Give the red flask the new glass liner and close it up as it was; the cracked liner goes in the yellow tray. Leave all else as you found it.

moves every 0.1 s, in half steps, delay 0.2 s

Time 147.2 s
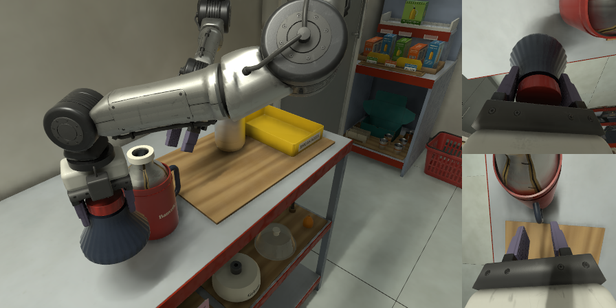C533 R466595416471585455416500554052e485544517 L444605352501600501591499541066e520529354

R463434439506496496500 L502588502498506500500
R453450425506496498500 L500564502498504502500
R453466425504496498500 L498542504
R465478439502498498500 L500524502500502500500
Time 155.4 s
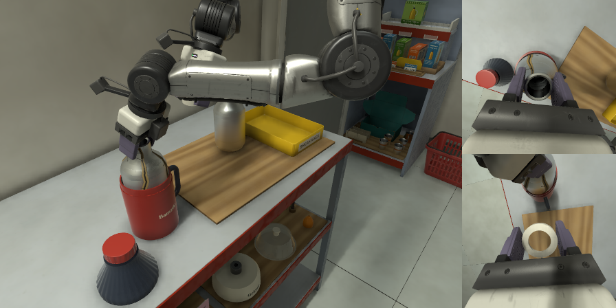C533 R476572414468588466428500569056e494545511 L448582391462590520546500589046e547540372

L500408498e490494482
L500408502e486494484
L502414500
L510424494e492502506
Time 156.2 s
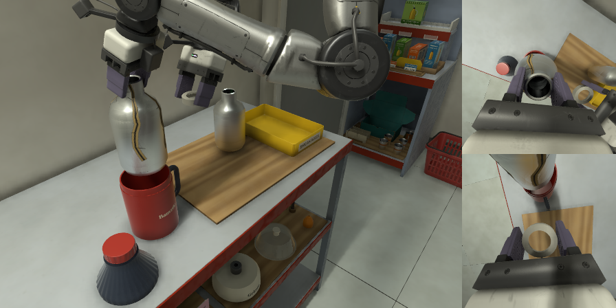C533 R476572414468588466428500569056e494545511 L451552390462590520546500589046e545539369

hold
hold
hold
hold
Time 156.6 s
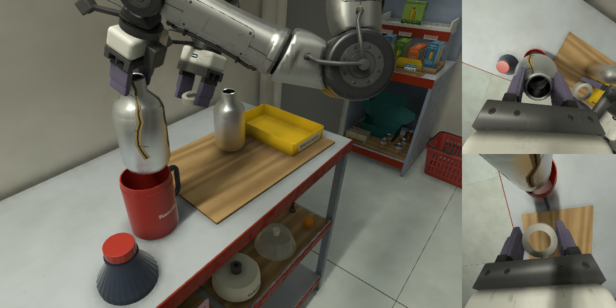C533 R476572414468588466428500569056e494545511 L452552389462590520546500589046e545539369

L498500498
hold
hold
L500498500
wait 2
B496498500
B489496500
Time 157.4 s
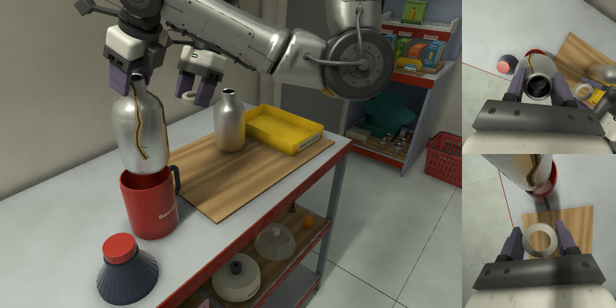C533 R476572414468588466428500569056e494545511 L452552389462590520546500589046e545539369

B481492499
B474488499
B466486499
B460483498
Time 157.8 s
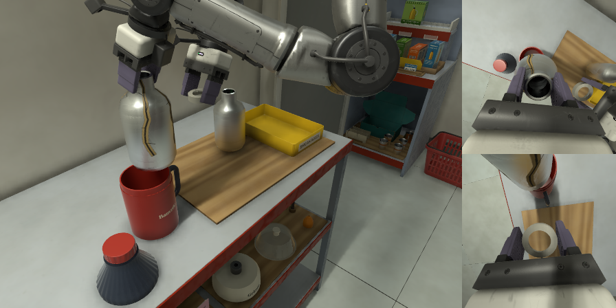C533 R481572420468588466428500569056e500545516 L457552395462590520547500588046e550539374

B454480498
B449478498
B445476498
B441475498
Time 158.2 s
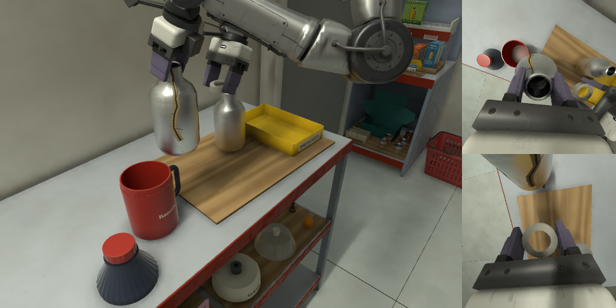C533 R495572436468588466428500569056e514545532 L471552411462590520547500588046e564539390

B438473498
B436472497
B435472497
B435471498
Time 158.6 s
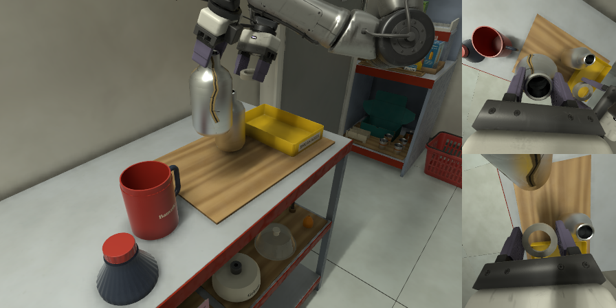C533 R517572460467588467429500570056e534545554 L493552436462590520548500588046e583539411

B436471498
B438472497
B441473497
B445475498
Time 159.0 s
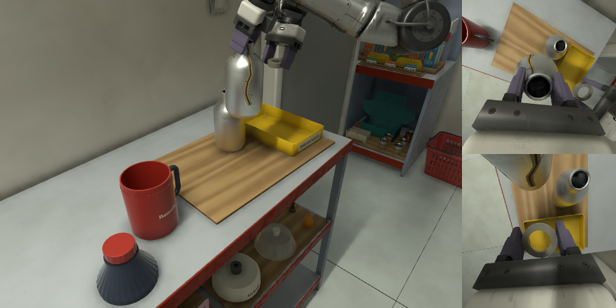C533 R535572480467588467429500571056e555545576 L510552456462590521548500588046e603539433

B449477498
B454479498
B460482499
B466485499
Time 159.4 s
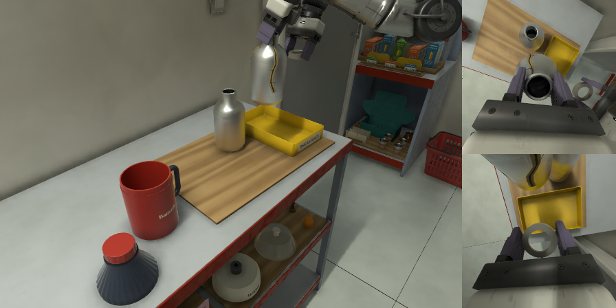C533 R552572499467588467430500571056e572545595 L527552475462590521549500587046e619539451

B473487499
B480490499
B488495500
B495498500
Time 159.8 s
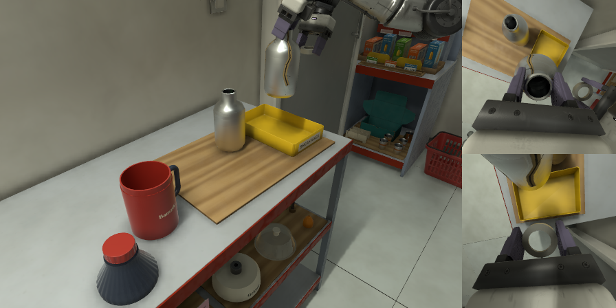C533 R560572510467588467430500571056e582545605 L536552485462590521549500587046e628539461

hold
hold
hold
hold
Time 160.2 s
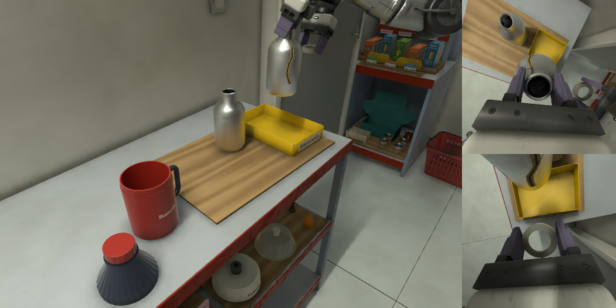C533 R561572510467588467430500571056e583545606 L536552486462590521549500587046e629539462

hold
hold
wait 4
L496510508500502500500
L494524520500506500500
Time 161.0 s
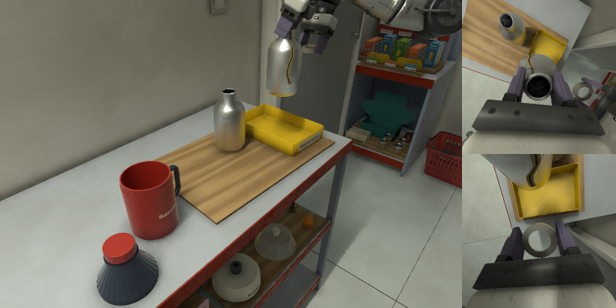C533 R561572510467588467430500571056e583545606 L536552486462590521549500587046e629539462

L489542536500510500500
L487558546500514500500
L485570550500514500500
L487574548500514498500
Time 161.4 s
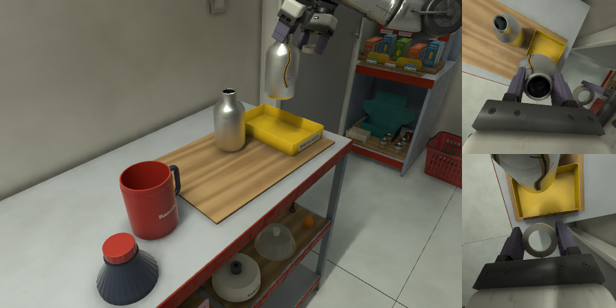C533 R561572510467588467430500571056e583545606 L534559491464590523554500584046e628540466

L489576540500512498500
L490574528500508500500
L496574516500504500500e498502510
L498570508500502500500
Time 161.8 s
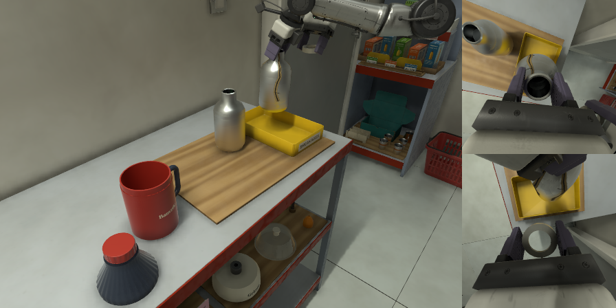C533 R561572510467588467430500571056e583545606 L531578502466590526562500578046e627542472

L500560500
L500548500
L502532500
L500518498
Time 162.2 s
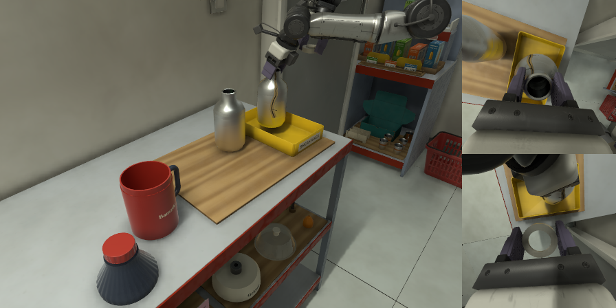C533 R561572510467588467430500571056e583545606 L531590503466590527563500578046e626542474

L500508498
L498506500500500500526
hold
hold
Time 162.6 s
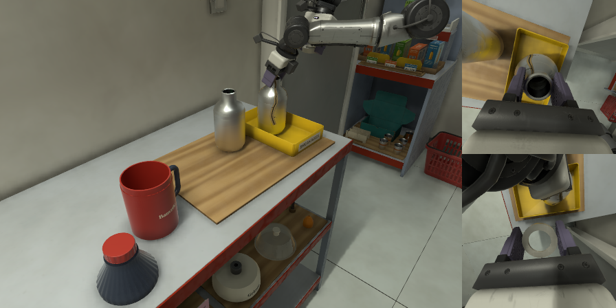C533 R561572510467588467430500571056e583545606 L531594502467590527563500578046e626542474

hold
hold
hold
hold
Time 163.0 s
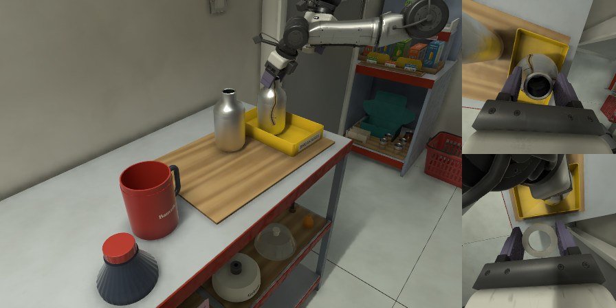C533 R561572510467588467430500571056e583545606 L531594503467590527563500578071e626542475

hold
L502498500
L506484496
L508468490
L506448478500496500500
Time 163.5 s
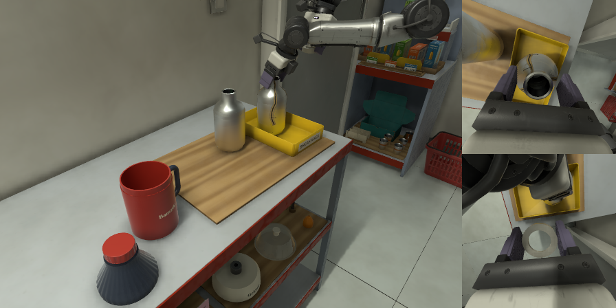C533 R561572510467588467430500571056e583545606 L532592502466590527563500578072e627542474

L497436464500494500500
L473442450500488500500e482494472
L445460441502482500500e458494479
L425478435502476502500e442494489
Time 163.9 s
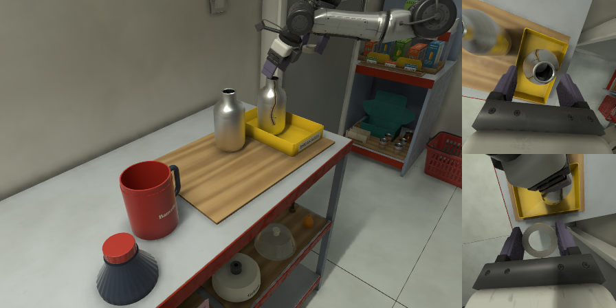C533 R561572510467588467430500571056e583545606 L530581495465590525559500581072e627541470

L417492435500476502500
L415500435500476502500
L419500439500476502500
L437500453500480502500
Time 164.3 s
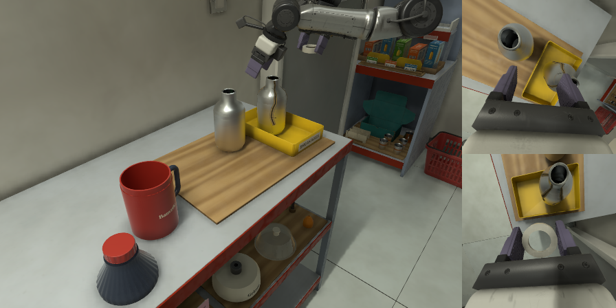C533 R561572510467588467430500571056e583545606 L513579481460590519544500590072e613540468

L455500467500488502500
L478500482500494502500
L492500494
hold
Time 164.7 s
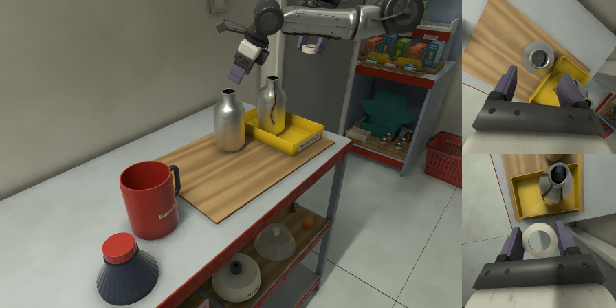C533 R561572510467588467430500571056e583545606 L502578473457589515534500594072e604538468

hold
hold
L496508502
L490520506
L482534512
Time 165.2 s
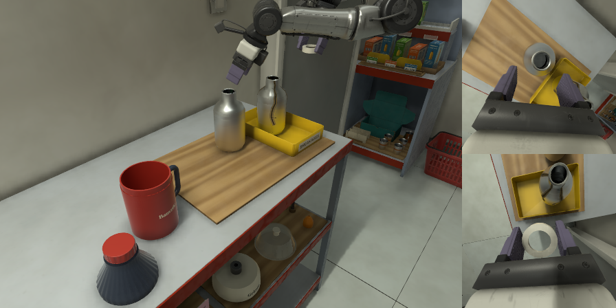C533 R561572510467588467430500571056e583545606 L502579473457589515534500594072e604538469

L478544516500502498500
L476546514
L478544510
L484538510
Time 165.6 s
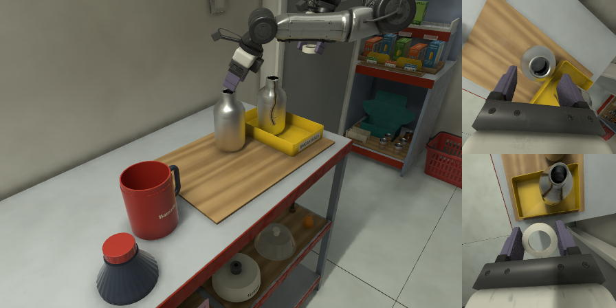C533 R561572510467588467430500571056e583545606 L498588476458589516535500594072e598537472

L486530508
L490520504
L494512502
L498506500
